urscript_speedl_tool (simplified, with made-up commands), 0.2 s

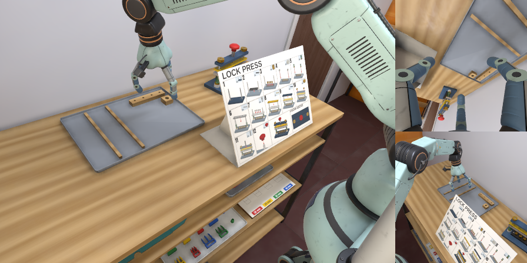R -75 414 706, 13 97 21, -68 -6 73, 110, tips 0 -63 147, 54 31 147, -54 31 147. Base. Camera 612, 6 64 77, 100 -9 0

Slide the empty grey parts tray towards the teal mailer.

halt
